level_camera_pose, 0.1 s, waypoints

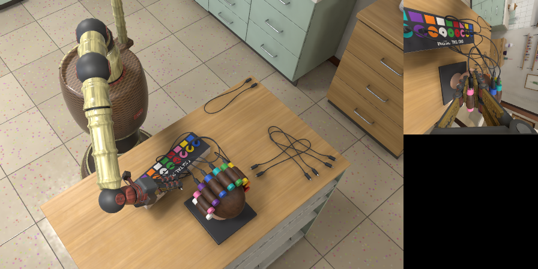R -66 1369 701, 65 58 50, 43 -81 39, 12. Base. Camera 2437, 2 83 56, 100 -2 0
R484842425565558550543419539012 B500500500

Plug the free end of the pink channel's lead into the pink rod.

R493851427566556550543417536000
